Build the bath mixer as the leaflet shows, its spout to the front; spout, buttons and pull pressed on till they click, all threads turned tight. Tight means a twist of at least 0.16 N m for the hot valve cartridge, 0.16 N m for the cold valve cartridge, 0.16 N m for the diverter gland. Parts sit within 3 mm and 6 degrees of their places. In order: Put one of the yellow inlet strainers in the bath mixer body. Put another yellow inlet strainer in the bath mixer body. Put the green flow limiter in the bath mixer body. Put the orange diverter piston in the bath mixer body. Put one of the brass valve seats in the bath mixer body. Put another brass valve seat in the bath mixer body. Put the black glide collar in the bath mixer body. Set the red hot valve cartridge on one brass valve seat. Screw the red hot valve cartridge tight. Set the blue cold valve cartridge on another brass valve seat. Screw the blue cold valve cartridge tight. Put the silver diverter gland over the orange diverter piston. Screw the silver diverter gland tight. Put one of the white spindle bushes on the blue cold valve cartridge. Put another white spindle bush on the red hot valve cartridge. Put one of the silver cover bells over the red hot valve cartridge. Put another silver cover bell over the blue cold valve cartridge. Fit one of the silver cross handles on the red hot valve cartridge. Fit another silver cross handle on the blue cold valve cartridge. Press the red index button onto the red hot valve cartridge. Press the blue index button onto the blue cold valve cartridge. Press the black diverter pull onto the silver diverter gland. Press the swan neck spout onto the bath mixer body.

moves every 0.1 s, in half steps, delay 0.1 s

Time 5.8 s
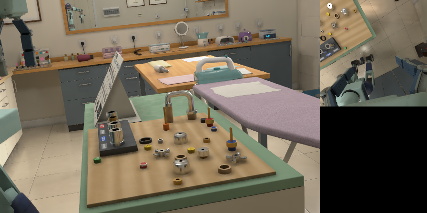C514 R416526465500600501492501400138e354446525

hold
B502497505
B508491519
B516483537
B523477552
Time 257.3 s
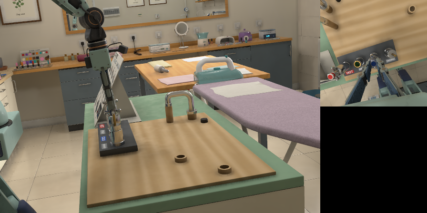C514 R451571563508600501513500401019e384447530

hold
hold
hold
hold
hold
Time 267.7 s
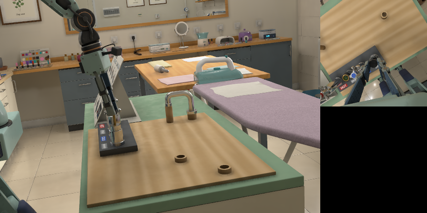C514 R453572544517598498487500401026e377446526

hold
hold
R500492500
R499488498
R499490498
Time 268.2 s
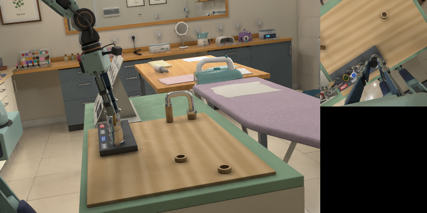C514 R453570544518598498487500401026e376445526

R500496500
hold
hold
hold
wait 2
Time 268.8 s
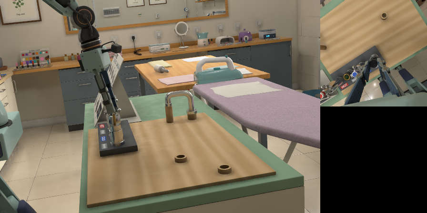C514 R453570544517598498487500401026e376445526

hold
R500504500
R500506500
R500512500
R500514500
hold
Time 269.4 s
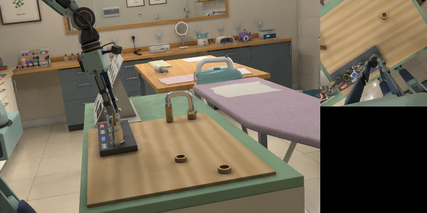C514 R453572544517598498487500401026e377446526

hold
hold
R500508500
R500514500
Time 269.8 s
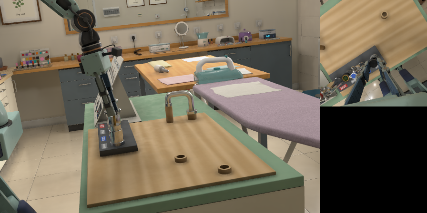C514 R453573544518598498487500401026e378446527

R500516500
R500514500
hold
hold
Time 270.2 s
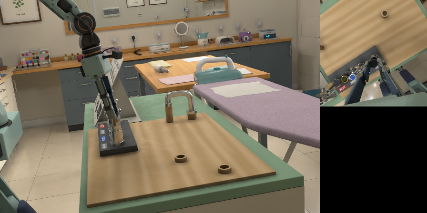C514 R454574544518598498487500401026e379446527

R499504498
R499496498
R500486500
R500480500
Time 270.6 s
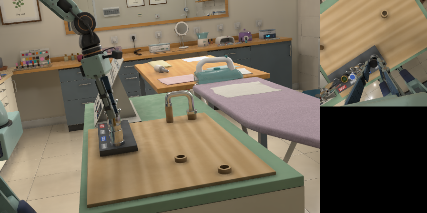C514 R453573544517598498487500401026e378446527

hold
hold
hold
hold
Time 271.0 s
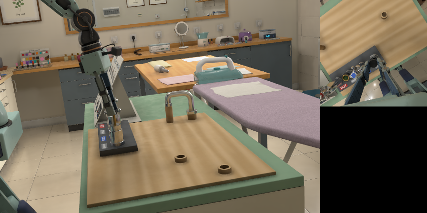C514 R453572544517598498487500401026e377446526

hold
R500492500
R500486500
hold
hold
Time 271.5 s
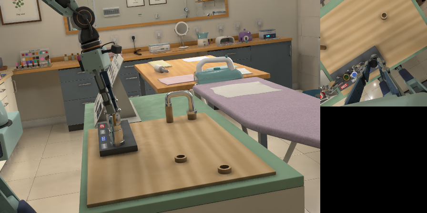C514 R453570544518598498487500401026e376445526

hold
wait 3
R500502500
R500506500
R500510500
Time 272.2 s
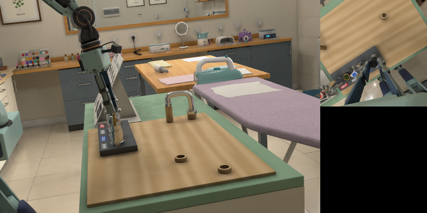C514 R453570544517598498487500401026e376445526

R500514500
hold
hold
R500502500
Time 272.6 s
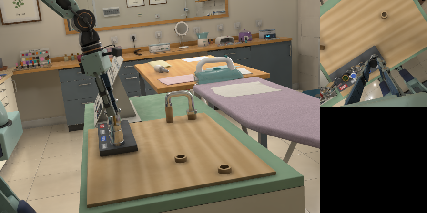C514 R453572544518598498487500401026e377446526

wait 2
R500506500
R500512500
R500516500
R500514500
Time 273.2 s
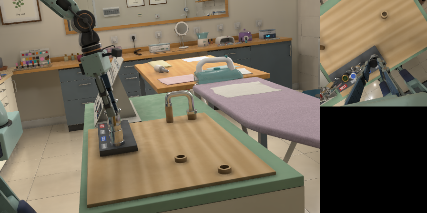C514 R453574544517598498487500401026e379446527

R498514501
R500518500
hold
R497514499
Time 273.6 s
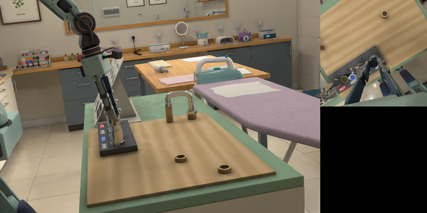C514 R454574544518598498487500401026e379446527

R497506499
R497498499
R497488499
R500480500
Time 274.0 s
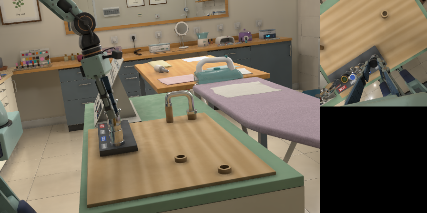C514 R453574544517598498487500401026e378446527

R500484500
hold
hold
hold
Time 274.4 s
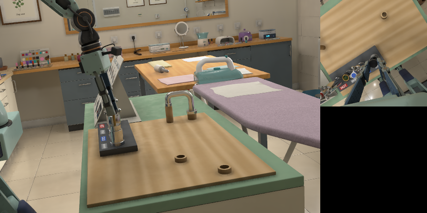C514 R453571544517598498487500401026e377446526

R500494500
R500488500
R500490500
R500496500
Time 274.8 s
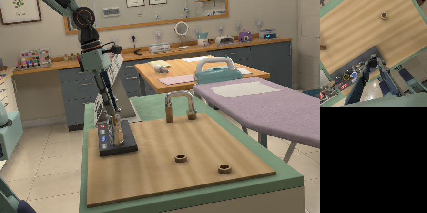C514 R453570544517598498487500401026e376445526

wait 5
R500502500
R500506500
R500512500
R500514500
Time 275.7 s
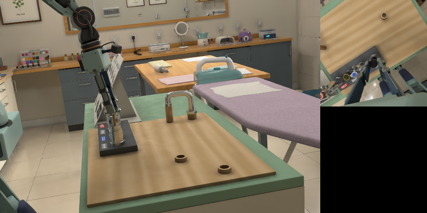C514 R453571544517598498487500401026e377446526

hold
hold
hold
R500502500501500506500
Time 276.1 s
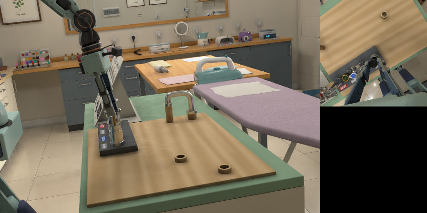C514 R453572544517598498487500401026e377446526

R502504499502500512500
R504506500502500515500
R503506501501500513511
hold
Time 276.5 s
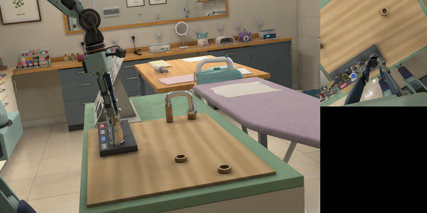C514 R454573544509600499487500401026e383447527

R500500500501500502500
hold
R500500500501500502500
R502504499502500508500
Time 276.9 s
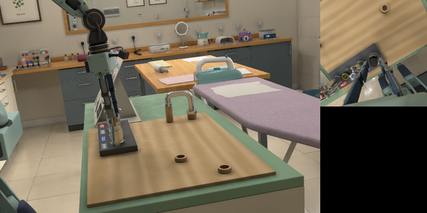C514 R454573544507600499487500401037e384447527

R504508500501500513500
R504506500500500509500
hold
hold
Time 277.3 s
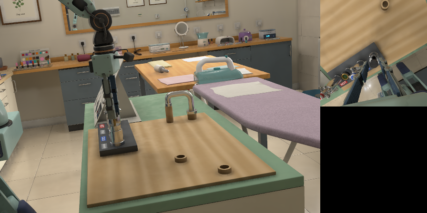C514 R455574544500600500487500401037e388448527

R500500500500500500481
hold
hold
hold
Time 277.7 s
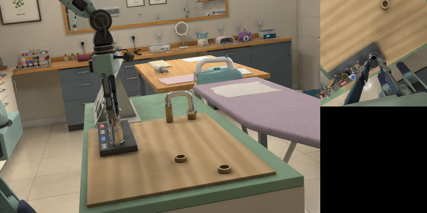C514 R454574544500600500487500401027e388448527

hold
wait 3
R500504500
R500510500
R500514500
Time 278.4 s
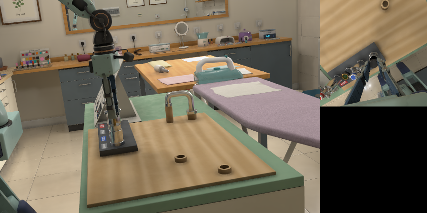C514 R454574544500600500487500401026e389448527

R499516498
R500516500
R498514501
R498506501
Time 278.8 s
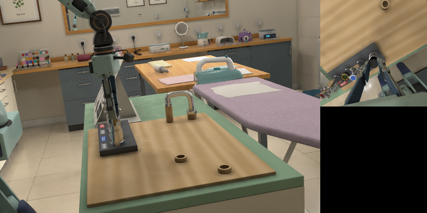C514 R455575544501600500487500401026e389448527

R498498501
R500492500
R500486500500500500490
R500488500
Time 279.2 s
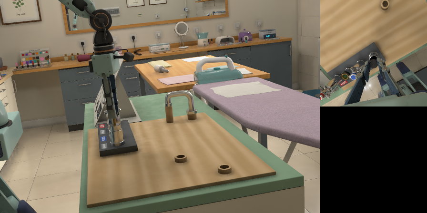C514 R454573544500600500487500401026e388448527

hold
hold
R500494500500500500500
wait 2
R500502500
R500508500
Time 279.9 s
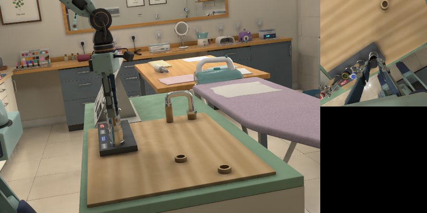C514 R454573544500600500487500401026e388448527

R500510500
hold
hold
hold
hold
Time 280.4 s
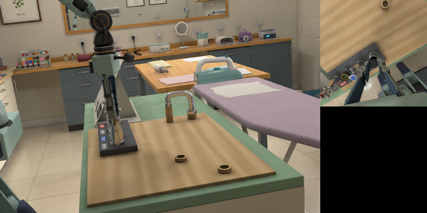C514 R454574544500600500487500401026e389448527

R499500498500500500513
hold
hold
hold
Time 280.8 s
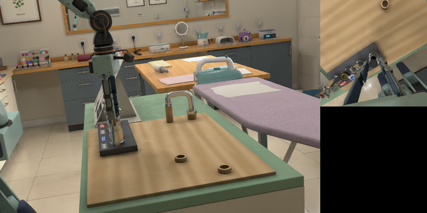C514 R454574544500600500487500401039e389448527

hold
hold
R500478500500498500500
R505458504500496500500
R533456518500494500500
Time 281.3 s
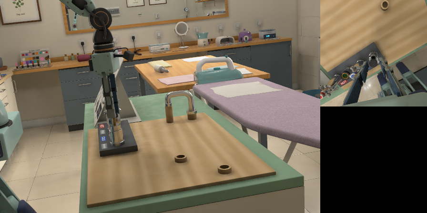C514 R455570544500600500488500401039e386448527

R565466535500490500493
R586480543499488503500
R588488547500488500500
R588496547500488500500
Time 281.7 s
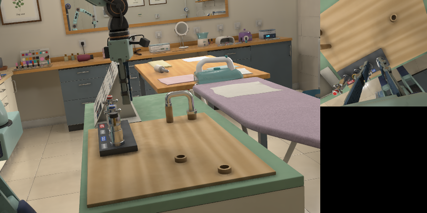C514 R471565553499600500496500400032e398452530

R588498547500488500500
R591502548501488497500
R590502546501488497500
R588502547501488497500
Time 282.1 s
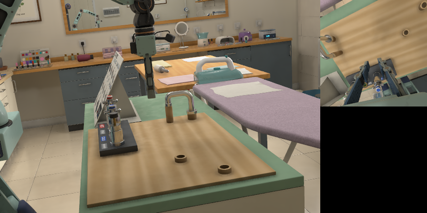C514 R490564563499600500505500400032e414462535

R591506548501488497500
R588508547501488497500
R586510543501488497500
R574510539501490497500
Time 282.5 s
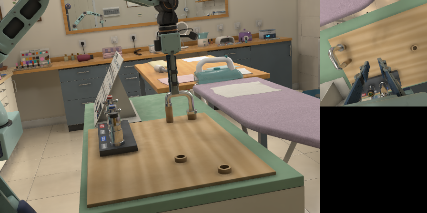C514 R509566573499600500514500401032e430478542

R558510530501494497500
R539510520501496497500
R523510512
hold
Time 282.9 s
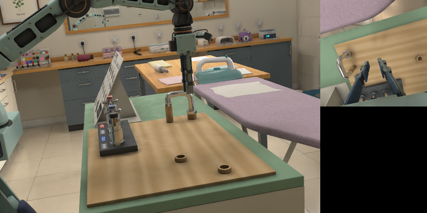C514 R518568578500600500517500402032e437489546

hold
R500500500
hold
B500501500
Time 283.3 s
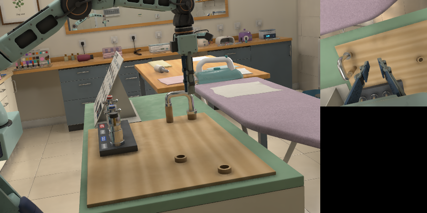C514 R519568578500600500517500402032e437489546

B500504500
B500510499
B501517499
B502523499
